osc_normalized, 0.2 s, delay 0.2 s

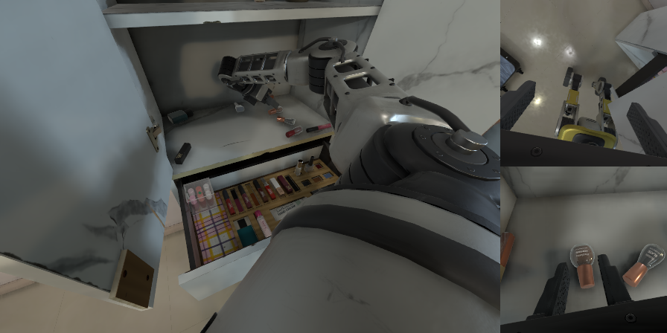R 439 -605 1015, -30 -71 -64, -95 31 10, 35. L 385 165 1270, 0 -2 -100, 9 -100 2, 110. Base. Head -50 45. Camera 92 -62 1314, 45 -54 -71, -77 -64 0

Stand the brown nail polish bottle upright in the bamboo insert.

[-0.001, 0.000, -0.066, -0.001, -0.001, 0.009, 0.37, 0.000, 0.000, 0.000, 0.000, 0.000, 0.000, -1.00, 0.000, 0.000, 0.000, 0.000, 0.000]
